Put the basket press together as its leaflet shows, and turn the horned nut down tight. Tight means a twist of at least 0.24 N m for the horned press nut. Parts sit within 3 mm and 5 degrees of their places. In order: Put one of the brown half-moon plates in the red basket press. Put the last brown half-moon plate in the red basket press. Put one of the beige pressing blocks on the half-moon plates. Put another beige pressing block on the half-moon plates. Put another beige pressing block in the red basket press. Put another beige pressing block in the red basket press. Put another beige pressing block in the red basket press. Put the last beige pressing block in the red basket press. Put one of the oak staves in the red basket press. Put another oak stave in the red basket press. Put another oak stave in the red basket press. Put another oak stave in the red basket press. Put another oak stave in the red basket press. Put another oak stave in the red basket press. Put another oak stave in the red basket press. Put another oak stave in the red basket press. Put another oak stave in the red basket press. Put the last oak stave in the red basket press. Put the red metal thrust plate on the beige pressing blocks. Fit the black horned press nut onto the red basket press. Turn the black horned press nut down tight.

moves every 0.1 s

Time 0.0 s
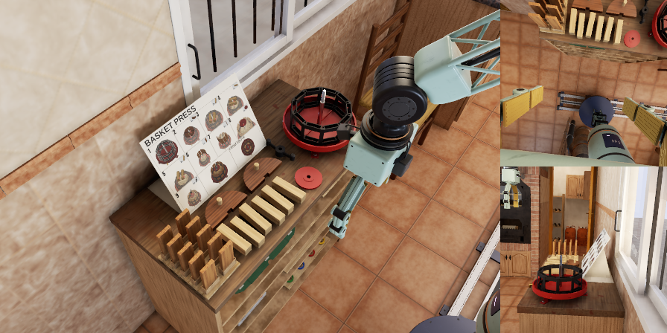C551 R560700383500600500564500577176e651545362

R500500500500500500495
R497503504
R494507511500500500483
R487515522
R481522532500500500471
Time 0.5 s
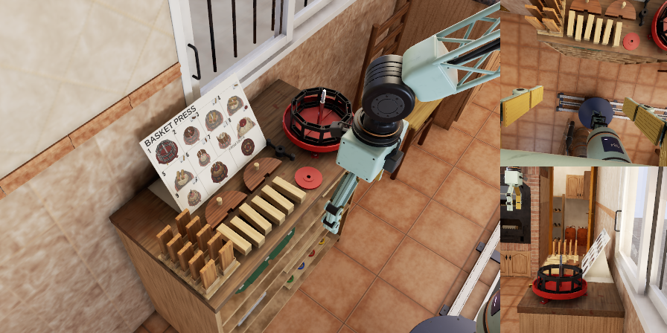C551 R556705389500600500564500577176e647546364

R477527539
R476528541501500500461
R476528542
R475528542501500501475
R476528542
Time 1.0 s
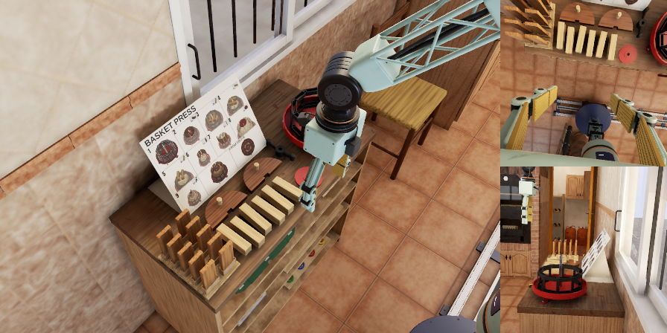C551 R543719411502600498564501577123e627556378

R476528542502500502484
R476529542
R476528542502500502485
R475528542
R476528542502501501485
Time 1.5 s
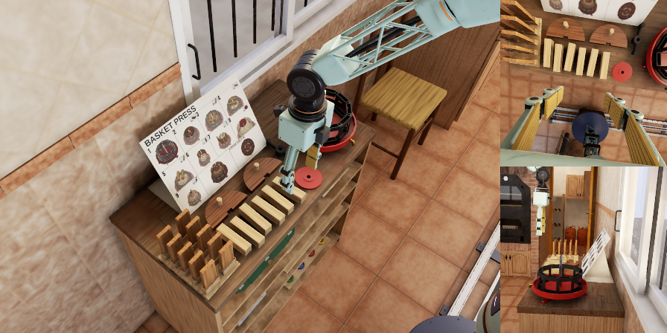C551 R531734433501600498564501577096e610570394

R476529542
R475529542503500502484
R476529542
R476528541502500502485
R475530542
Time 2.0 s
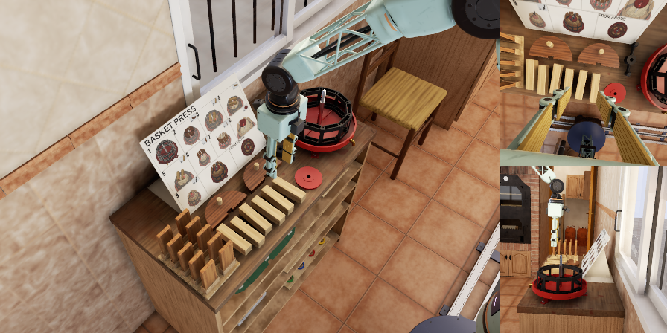C551 R519749454502600498565500576062e596586409

R475529541502500502486
R476530541
R477531540502500502487
R477534539
R478535537502500502496
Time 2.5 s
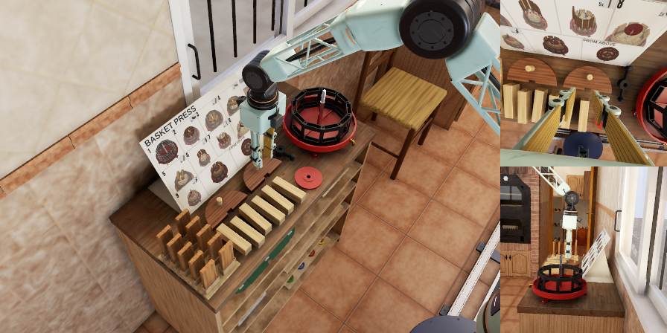C551 R507766475502600498564500576038e585607424

R483532529
R489525518
R495515508
hold
R499500500
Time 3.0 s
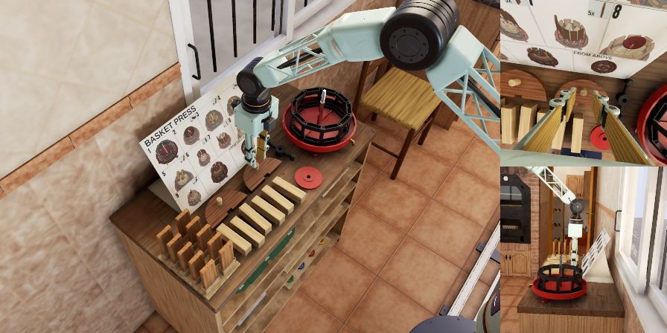C551 R503775482500600499564500576038e580619430

hold
hold
hold
R500509500
R500519500
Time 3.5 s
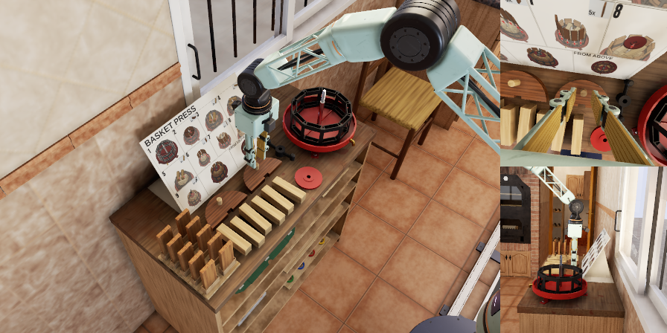C551 R503777482500600500564500576038e580619430

R500525500
R500522500
R500513500
R500505500
hold
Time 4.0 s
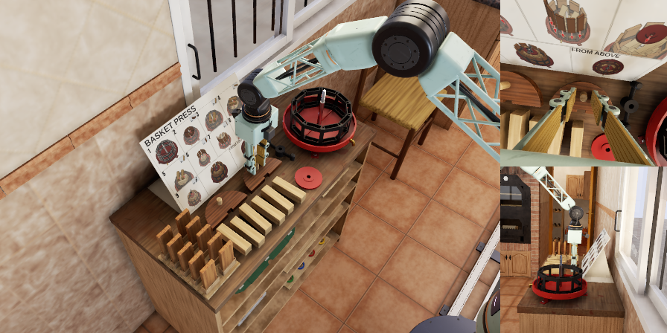C551 R503785482500600500564500576038e578624432

R500500500500500500462
hold
hold
hold
hold
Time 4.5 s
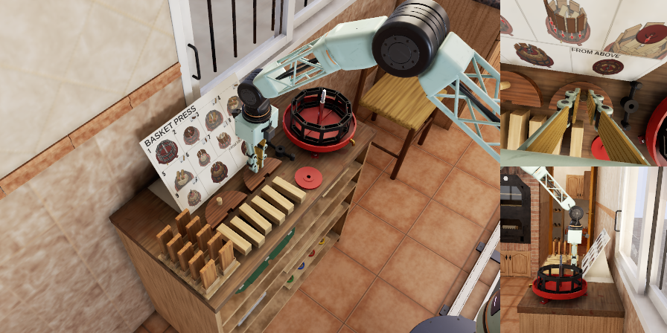C551 R503785482500600500564500576017e578624432

hold
R500499500
R500491500
R501480501
R505465506
R509455513
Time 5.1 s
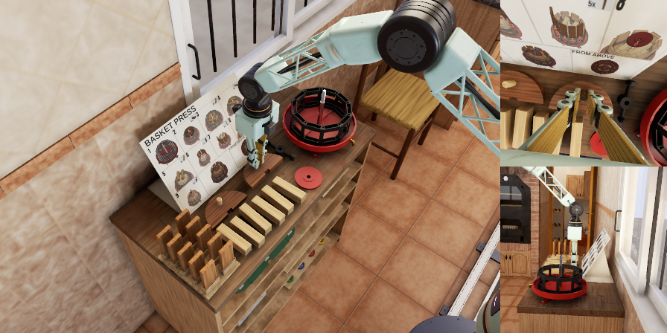C551 R503777483500600501564500577017e580619430

R514452521
R518454526
R521459531
R523461534
R524465536
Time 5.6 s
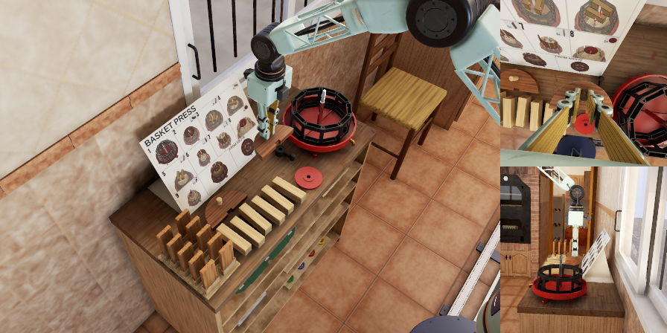C551 R513754497499600500564501577017e592608434

R526468537
R527472539
R528475540
R530483542
R532491544
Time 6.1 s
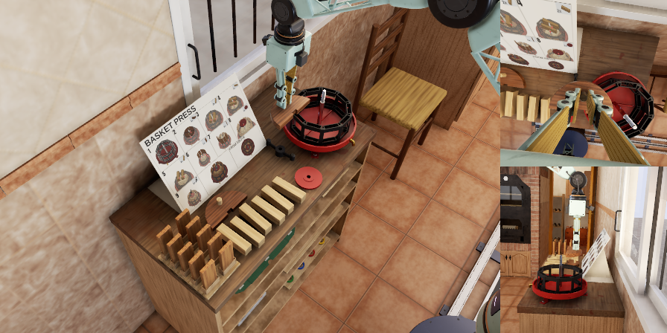C551 R528740517499600499564501577017e604604443

R533501544
R533508543
R532515542
R530518539
R521519528
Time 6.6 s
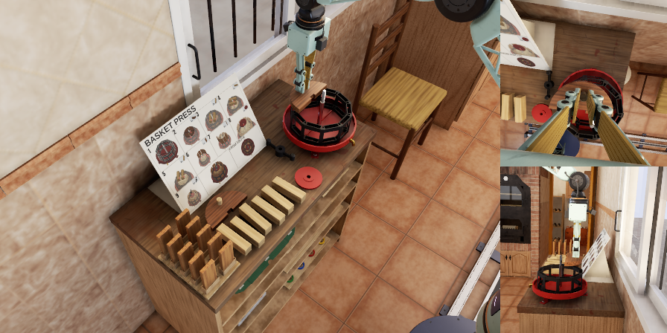C551 R545745539500600498564501577017e612611457

R512516516
R505510506
hold
hold
hold
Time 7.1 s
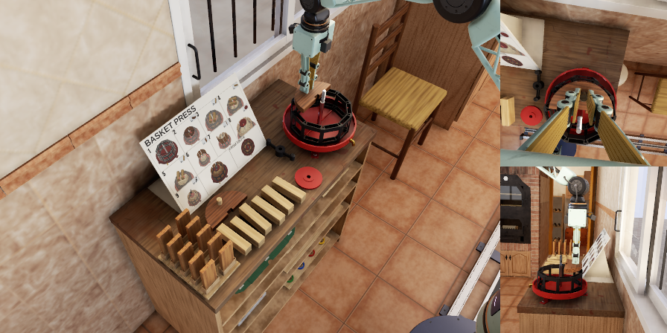C551 R548749544500600500564500577017e613613460

R504501495
R509502491
R510505491501500500500
R506510494
R502519497
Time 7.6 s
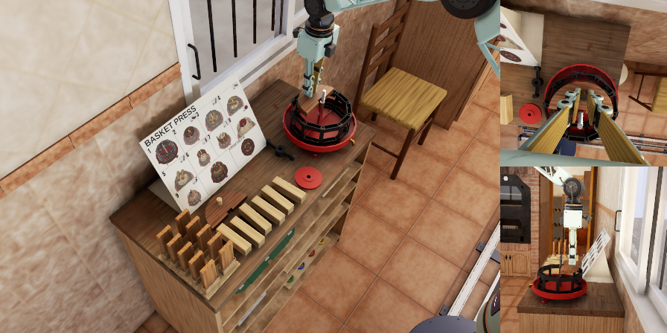C551 R551752540500600501564499576017e615610458

R500527499
R500535500
R500539500
R500533500
R500524500
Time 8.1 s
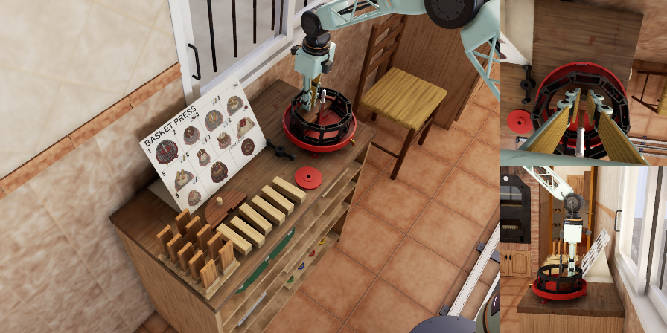C551 R551769540501600500564500577017e611619462

R500515500
R501511500
R501507500
hold
hold
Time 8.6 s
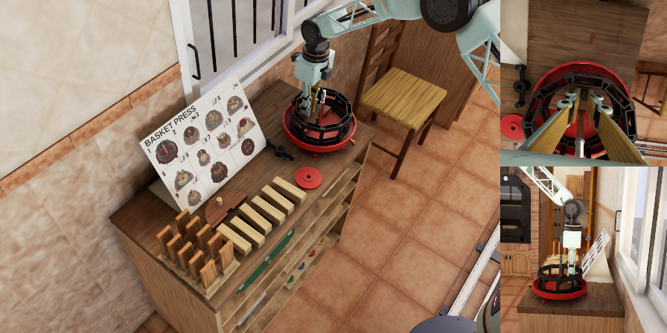C551 R551775540500600501564499576017e610621464

R500499499500500499510
R500500499500500499509
R499500500
hold
R500498500
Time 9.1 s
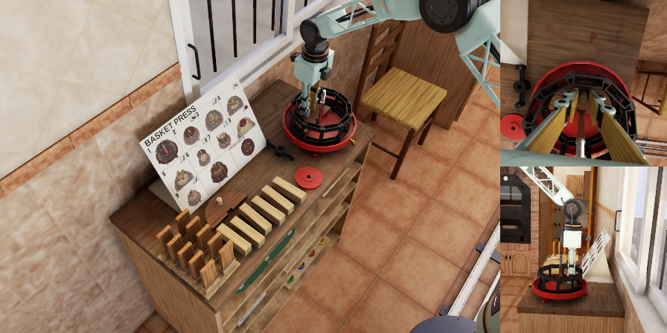C551 R551774540501600501564499577026e610622463

R500491500
R500480500
R500464500
R499453498
R493450492
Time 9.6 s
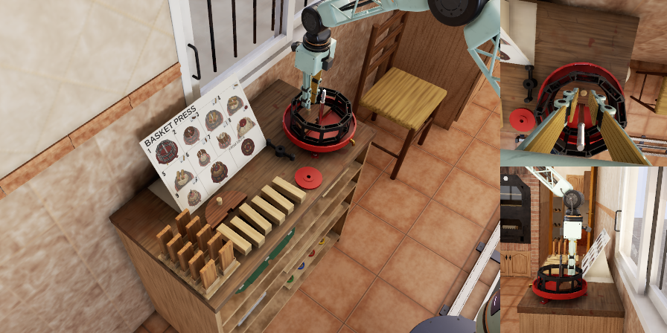C551 R551761540500600501564499576026e612614460

R486458483499499500500
R476473471
R469485463499498500500
R464498457
R464505457499497500500
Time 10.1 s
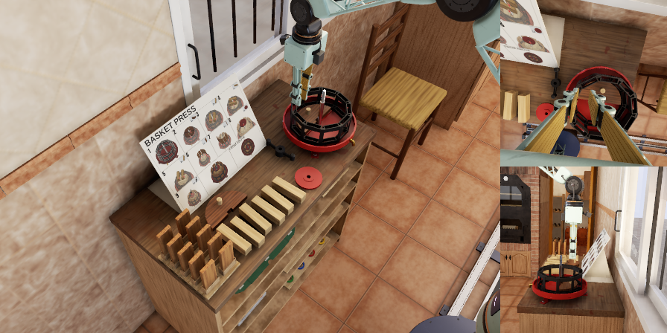C551 R538748525500600501563499578026e608605448

R464509457499497500500
R464511458499498500503
R465512457499498500503
R465512457499497501500
R465512457
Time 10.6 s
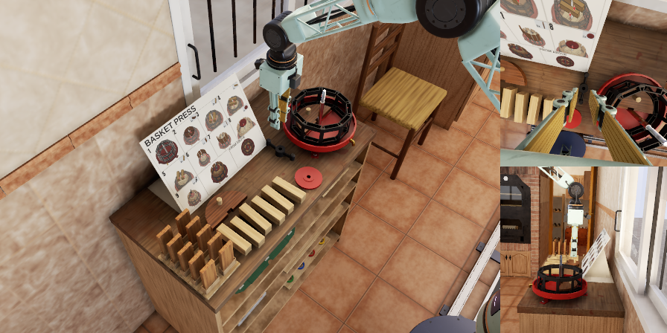C551 R520754502501600501559499581029e596607437

R465512458499498501500
R465513458499498500500
R465513458499497501503
R465513458499497501500
R465512457
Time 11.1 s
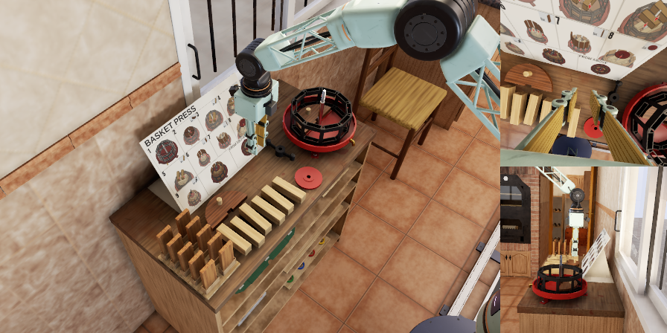C551 R501760480501600500555499583032e583611426

R465513457500498501500
R465513458500497501504
R465513458
R465514458499498501500
R466516459499498501500
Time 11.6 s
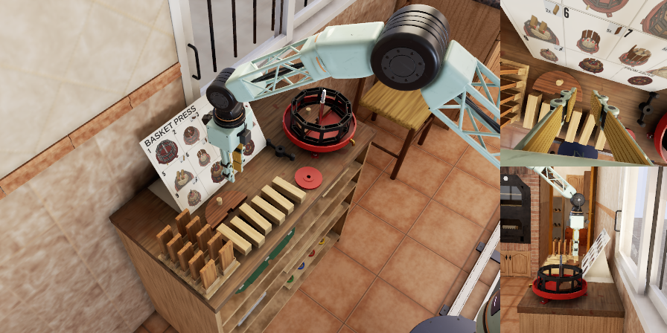C551 R482767458501600501552499585036e571619414

R468516462499498501500
R477517472499498502500
R486516484
R496510494
hold
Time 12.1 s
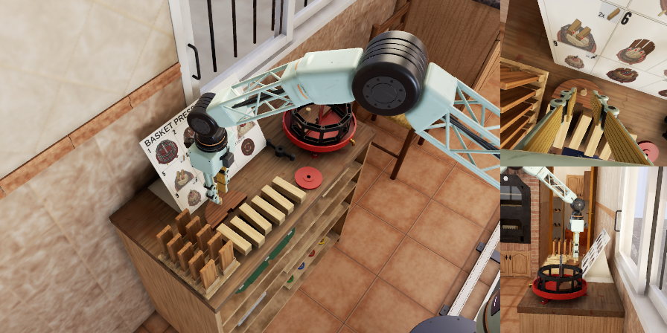C551 R472775446501600500550499587036e563627407

R501499500500500501500
R500498501
hold
hold
hold
